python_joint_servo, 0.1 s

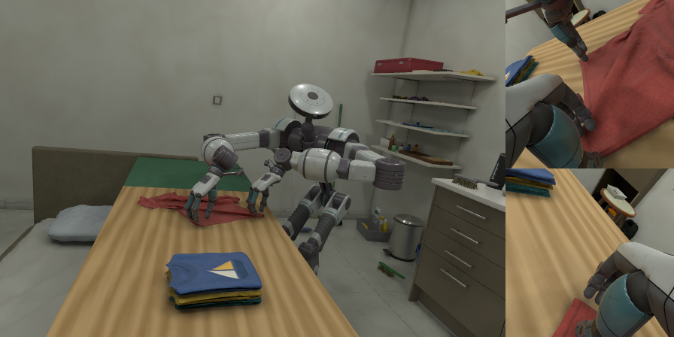R joints 120 16 -83 75 50 -75 62, 947 66 39, 1 0 -100, 100 0 1, 37, tips 21 29 153, 30 86 154, 6 87 154. L joints 127 52 -94 130 49 -80 82, 674 122 35, 3 0 -100, -100 1 -3, 34, tips 21 -31 153, 30 -85 154, 6 -85 154. Torso joints 274. Base. Camera 1806 1047 551, -74 -64 -22, -67 73 11
right.servo_j([2.099, 0.284, -1.443, 1.312, 0.877, -1.303, 1.078])
right.gripper.move(0.037)
right.move_thumb(0.021, 0.029, 0.153)
right.move_index(0.030, 0.086, 0.154)
right.move_middle(0.006, 0.087, 0.154)
left.servo_j([2.212, 0.907, -1.645, 2.261, 0.861, -1.389, 1.429])
left.gripper.move(0.034)
left.move_thumb(0.021, -0.031, 0.153)
left.move_index(0.030, -0.085, 0.154)
left.move_middle(0.006, -0.085, 0.154)
torso.move(0.274)
base.move(0.000, 0.000, 0.000)

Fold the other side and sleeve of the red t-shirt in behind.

right.servo_j([2.094, 0.283, -1.444, 1.311, 0.873, -1.300, 1.079])
